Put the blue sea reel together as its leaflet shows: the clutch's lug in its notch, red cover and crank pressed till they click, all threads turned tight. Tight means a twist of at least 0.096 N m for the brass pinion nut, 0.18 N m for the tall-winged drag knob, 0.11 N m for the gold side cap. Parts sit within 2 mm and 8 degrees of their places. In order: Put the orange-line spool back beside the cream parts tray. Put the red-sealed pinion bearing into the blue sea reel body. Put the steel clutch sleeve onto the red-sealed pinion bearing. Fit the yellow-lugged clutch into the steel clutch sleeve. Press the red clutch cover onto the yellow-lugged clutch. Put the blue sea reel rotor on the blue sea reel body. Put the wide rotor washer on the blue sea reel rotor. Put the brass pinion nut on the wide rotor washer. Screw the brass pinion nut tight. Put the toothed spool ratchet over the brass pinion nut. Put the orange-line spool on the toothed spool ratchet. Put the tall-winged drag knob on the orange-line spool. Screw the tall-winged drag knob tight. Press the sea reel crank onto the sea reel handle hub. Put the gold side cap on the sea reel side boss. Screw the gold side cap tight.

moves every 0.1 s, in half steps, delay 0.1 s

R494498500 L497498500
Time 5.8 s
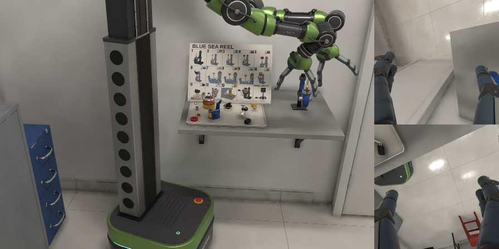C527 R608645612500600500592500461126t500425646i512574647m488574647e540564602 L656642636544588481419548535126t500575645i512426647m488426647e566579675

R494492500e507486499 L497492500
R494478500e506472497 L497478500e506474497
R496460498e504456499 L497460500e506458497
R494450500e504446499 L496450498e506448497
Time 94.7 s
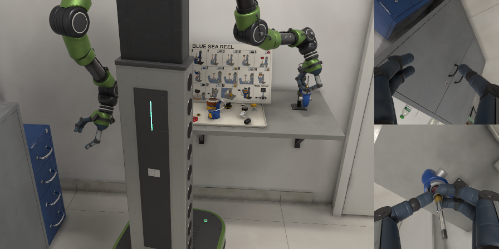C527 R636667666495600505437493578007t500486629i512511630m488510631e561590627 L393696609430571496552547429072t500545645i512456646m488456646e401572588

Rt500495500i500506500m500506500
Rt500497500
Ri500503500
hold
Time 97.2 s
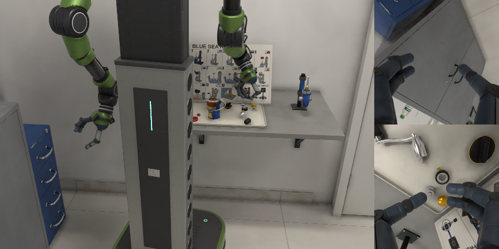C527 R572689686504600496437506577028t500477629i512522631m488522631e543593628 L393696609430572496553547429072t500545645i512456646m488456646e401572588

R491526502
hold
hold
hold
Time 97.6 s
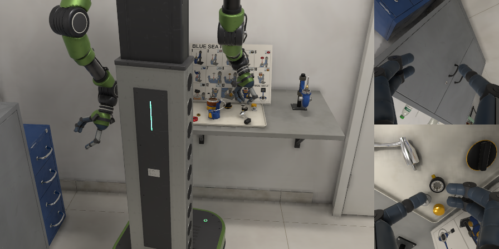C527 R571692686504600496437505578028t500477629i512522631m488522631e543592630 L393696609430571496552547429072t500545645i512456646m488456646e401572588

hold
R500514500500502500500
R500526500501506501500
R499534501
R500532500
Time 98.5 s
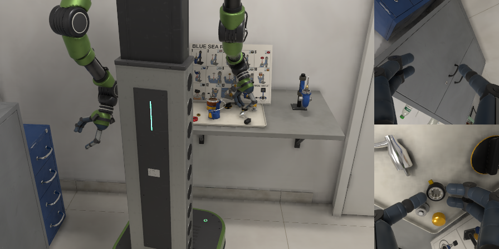C527 R571699687503600496439505579028t500477629i512522631m488522631e544591636 L393696609430571496552547429072t500545645i512456646m488456646e401572588

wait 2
Rt500504500i500496500m500496500
R501500499499500499500t500508500i500493500m500492500
Rt500502499i500498499m500498499
Rt500502500i500497500m500497500
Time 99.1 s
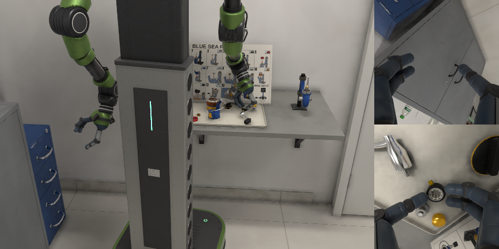C527 R571699687503600496439505579019t500482629i512518631m488518631e544591637 L393696609430571496552547429072t500545645i512456646m488456646e401572588

R499500499i500499499m500499499
Rt500504499i500497499m500497499
Rm500497499
Rt500504498i500497499
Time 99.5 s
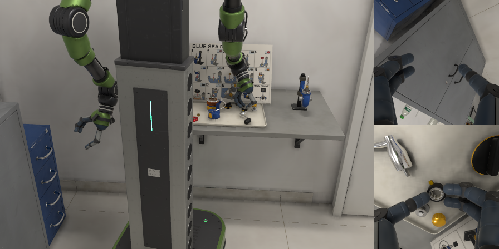C527 R570699687504600496439506579017t500483629i512517630m488517630e544591637 L393696609430571496553547429072t500545645i512456646m488456646e401572588

Rm500497499
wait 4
R500498500
hold
R501496499
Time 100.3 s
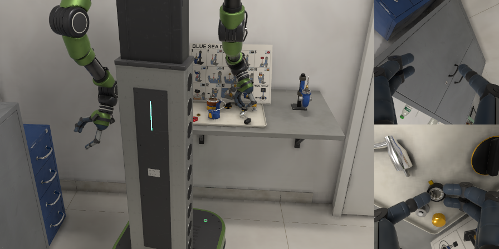C527 R570699687504600496439506579017t500483629i512517630m488517631e544591637 L393696609430571496553547429072t500545645i512456646m488456646e401572588

R501494499
R501494499
R500492500
R500490500
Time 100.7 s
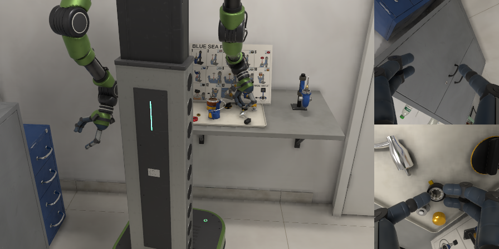C527 R571698686504600496439506579017t500483629i512517630m488517631e544591636 L393696609430571496553547429072t500545645i512456646m488456646e401572588

R500486500
R501480499
R506472497
R514464495500496500500
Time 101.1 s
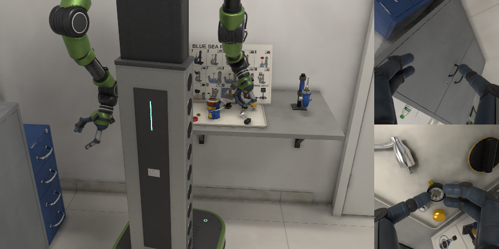C527 R571695687504600496439505579017t500483629i512517630m488517631e544592633 L393696609430571496553547429072t500545645i512456646m488456646e401572588

R533452489500494500500
R552440482500490500500
R576422474500486500500
R598408470500480500500
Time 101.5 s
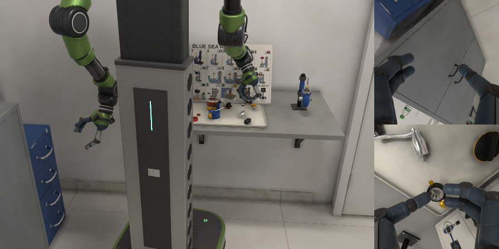C527 R578685684503600496435505576017t500483629i512517630m488517631e543593625 L393696609430571496553547429072t500545645i512456646m488456646e401572588

R613400464500476500500
R619400461500474500500
R622402459499472499500
R625402459499470499500
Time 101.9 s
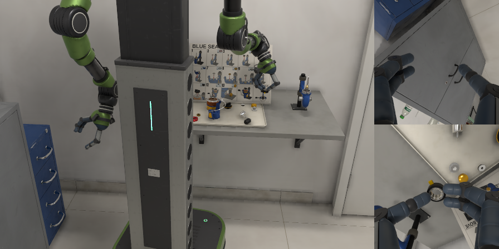C527 R598669679503600497425504566017t500483629i512517630m488517631e543594618 L393696609430571496552547429072t500545645i512456646m488456646e401572588

R626404457499470499500
R626406457499472499500
R622412459500476497500
R616422461500478497500
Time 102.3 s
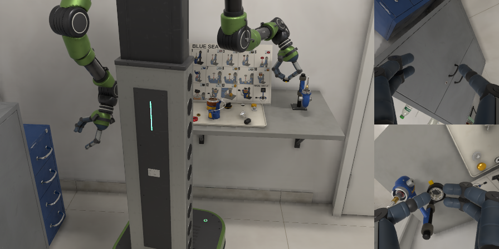C527 R619653672503600498415504553017t500483629i512517630m488517631e546594618 L393696609430571496552547429072t500545645i512456646m488456646e401572588

R603440465500482497500
R588460471499486499500
R560486477
R536506486499494499500
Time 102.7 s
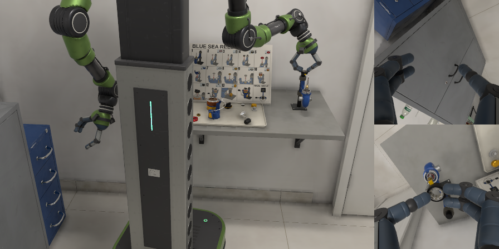C527 R634645667504600498411504545017t500483629i512517630m488517631e551593620 L393696609430571496552547429072t500545645i512456646m488456646e401572588

R516512494
R504508499
hold
hold
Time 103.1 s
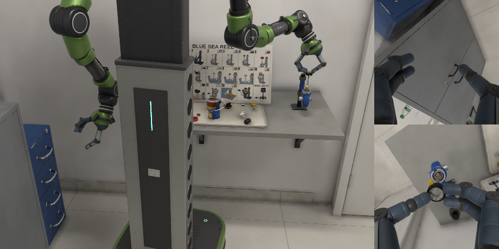C527 R636647666504600497410505544017t500483629i512517630m488517631e552593621 L393696609430571496552547429072t500545645i512456646m488456646e401572588

hold
R500502500501502499500
R500504500500504497500
R500510500
R500516500
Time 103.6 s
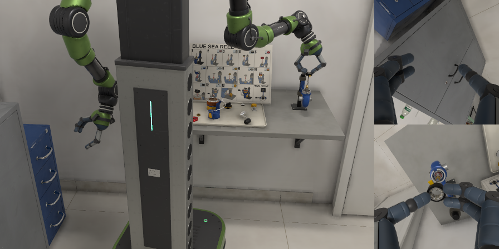C527 R636648666505600497411506545017t500483629i512517630m488517631e551593621 L393696609430571496552547429072t500545645i512456646m488456646e401572588

R500524500
R500534500
R500542500
R500544500
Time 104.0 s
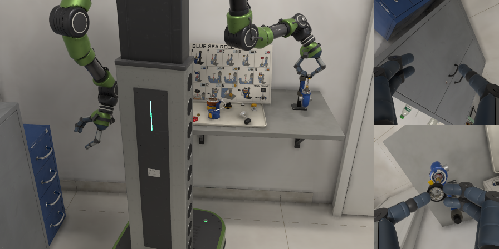C527 R636652667505600497411506545017t500483629i512517630m488517631e552593621 L393696609430571496552547429072t500545645i512456646m488456646e401572588

R500544500
R500542500
R497534500
R497526500t500503499i500496498m500496498
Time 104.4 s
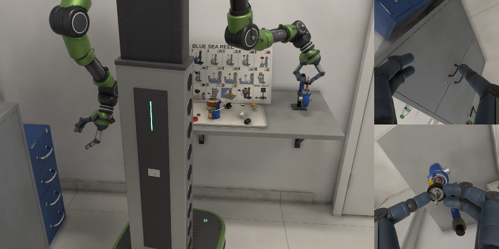C527 R636660667505600497411506545017t500483629i512517630m488517631e552593621 L393696609430571496552547429072t500545645i512456646m488456646e401572588

R497518500
R500514500
R500514500
R500514500
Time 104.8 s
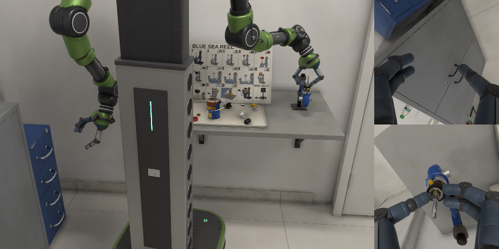C527 R636663667505600497411506545017t500482629i512517630m488517630e553593622 L393696609430571496552547429072t500545645i512456646m488456646e401572588

R500514500
R500512500
R500510500
R500508500
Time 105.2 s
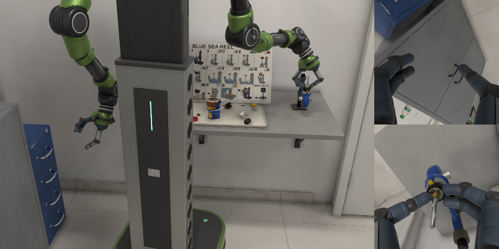C527 R636665667505600497411506545017t500482629i512517630m488516630e553593622 L393696609430571496552547429072t500545645i512456646m488456646e401572588

R501508499
R501508499
hold
hold
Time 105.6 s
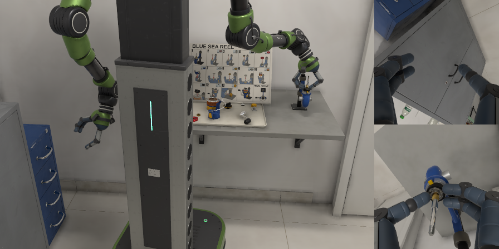C527 R636667667505600497411506545017t500482629i512517630m488517630e553593622 L393696609430571496553547429072t500545645i512456646m488456646e401572588

hold
Rt500503499i500498499m500498499
Rt500501500i500499500m500499500
Rt500499500i500501500m500501500
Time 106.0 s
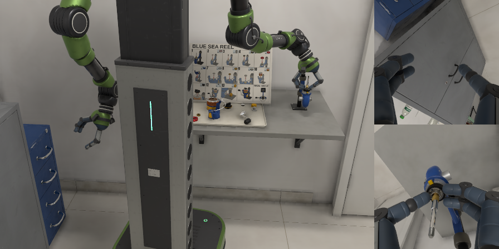C527 R636667667505600497411506545017t500483629i512517630m488517630e553593622 L393696609430571496553547429072t500545645i512456646m488456646e401572588

Rt500497500i500502500m500502500
Ri500503500m500503500
Rt500497500
Ri500501500
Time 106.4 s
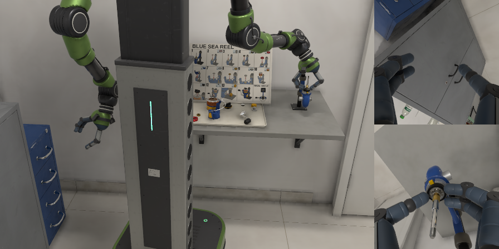C527 R636667667505600497411506545024t500479629i512520630m488520630e553593622 L393696609430571496552547429072t500545645i512456646m488456646e401572588

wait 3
R500482500t500496500i500504500m500505500
R500460500t500494500i500506500m500506500
R500432500
R493414498500502500500
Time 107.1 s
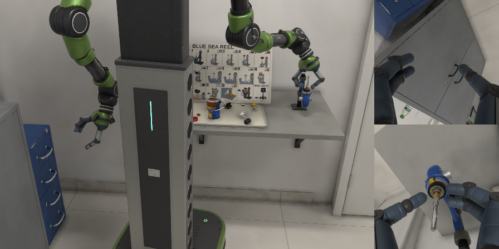C527 R637663667505600497411506545032t500475629i512524630m488524630e553593622 L393696609430571496552547429072t500545645i512456646m488456646e401572588

R465414497503510500500
R431430496506520500500
R394470491511532500500
R369506490517542501500
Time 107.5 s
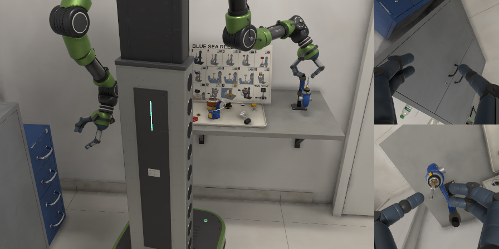C527 R630650666506600499414505551036t500473629i512526630m488526630e546594617 L393696609430571496552547429072t500545645i512456646m488456646e401572588

R353534488521548502500
R348546488522554504500
R349552486524558505500
R349554489521560508500
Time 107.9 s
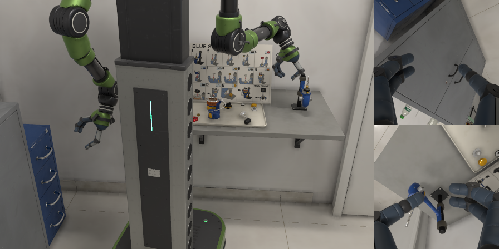C527 R606655665506599510432497573036t500473629i512526630m488526630e534594604 L393696609430571496552547429072t500545645i512456646m488456646e401572588

R349556489518560511500
R349556489515560513500
R349556489511560515500
R349554492506560516500
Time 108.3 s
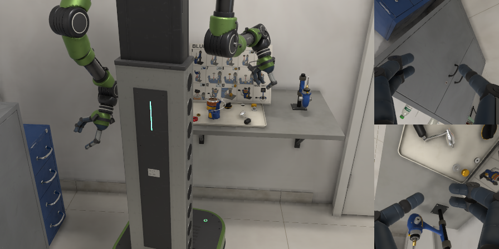C527 R581664663506598518461486591036t500473629i512526630m488526630e530593593 L393696609430571496553547429072t500545645i512456646m488456646e401572588

R349552492499558517500
R349552492494556517500
R347550493488554516500
R349552495484552515500
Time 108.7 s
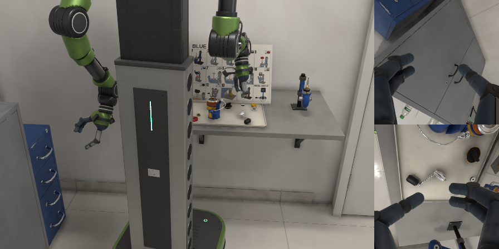C527 R555673661505599516494484599036t500473629i512526630m488526630e535592589 L393696609430572496553547429072t500545645i512456646m488456646e401572588

R347550496481548515500
R349550495480544513500
R354550495478540512500
R364548497480536510500
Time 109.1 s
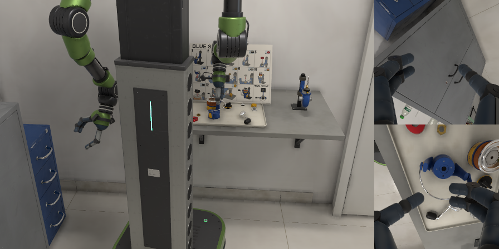C527 R530681660502600505522494597036t500473629i512526630m488526630e541593596 L393696609430572496553547429072t500545645i512456646m488456646e401572588

R384546498483528508500
R407544499488522505500
R439540499493514504500
R465534500
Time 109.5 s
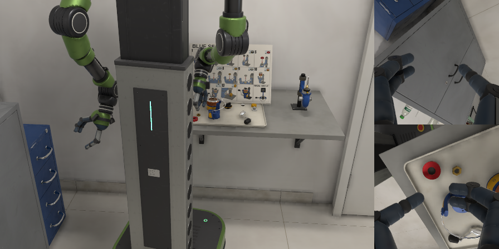C527 R511689659500600496537504593036t500473629i512526630m488526630e541594605 L393696609430572496553547429072t500545645i512456646m488456646e401572588

R484524501498506504500
hold
hold
hold
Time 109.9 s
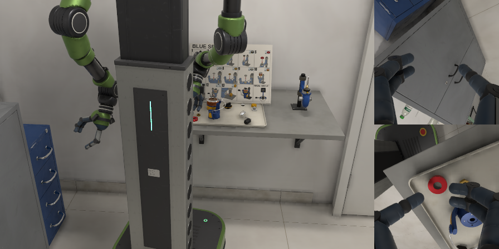C527 R508692659498600495540505592036t500473629i512526630m488526630e540595607 L393696609430572496553547429072t500545645i512456646m488456646e401572588

hold
R501514501
R501526501501498499500
R501534501
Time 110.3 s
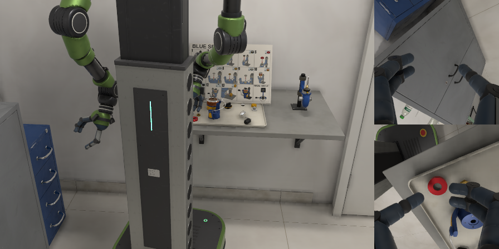C527 R508694659498600495539505592036t500473629i512526630m488526630e540595609 L393696609430572496553547429072t500545645i512456646m488456646e401572588

R501532501
R501524501
R500516500
R501510499
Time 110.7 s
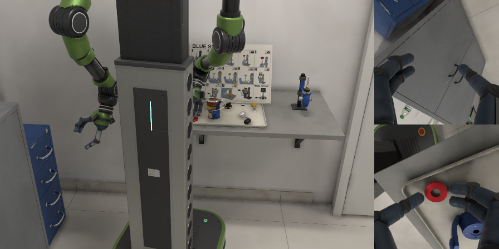C527 R508699660498600495539505592036t500473629i512526630m488526630e539595611 L393696609430572496553547429072t500545645i512456646m488456646e401572588

hold
hold
hold
Rt500504500i500496500m500496500
R501500499499500501500t500510500i500490500m500495500
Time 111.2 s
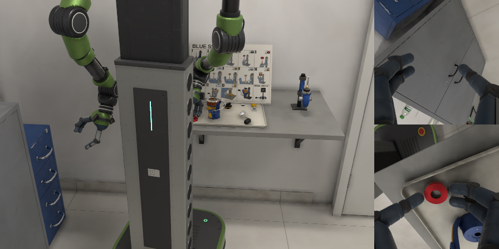C527 R508699660498600496539505592035t500473629i512525630m488525630e539595612 L393696609430572496553547429072t500545645i512456646m488456646e401572588

Rt500505500i500495500m500495500
Rt500505500i500495500m500495500
Rt500501500i500499500m500499500
Rt500503499i500498499m500498499
Rt500505497i500497498m500497498
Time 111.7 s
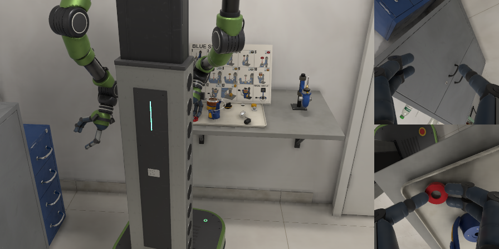C527 R508699659498600495539506592024t500480629i512520631m488521631e539595612 L393696609430572496553547429072t500545645i512456646m488456646e401572588

Ri500496498
R500500500t500506497i500495498m500495498
R500498500
hold
R500496500
R500496500
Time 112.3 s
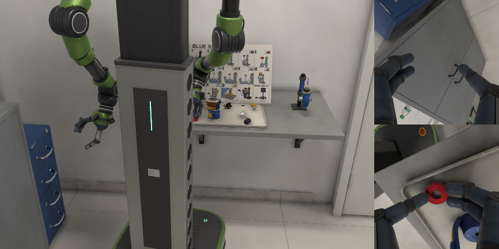C527 R508699659498600495539505592024t500480629i512520631m488522631e539595612 L393696609430572496553547429072t500545645i512456646m488456646e401572588

R500494500
R503494500
R503492500
R503488500
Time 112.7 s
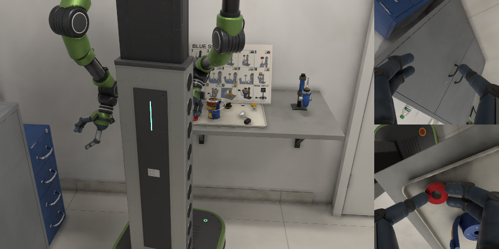C527 R508698659498600495539505592024t500480629i512520631m488522631e539595611 L393696609430572496553547429072t500545645i512456646m488456646e401572588

R500482500
R503476500
R506466500503498500500
R520456504506494500500
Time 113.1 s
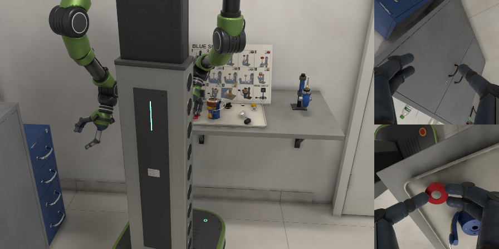C527 R509695660498600495539505592024t500480629i512520631m488522631e540595608 L393696609430572496553547429072t500545645i512456646m488456646e401572588

R539444507507490499500
R569434513513484496500
R601426516520478495500
R625422515526472493500
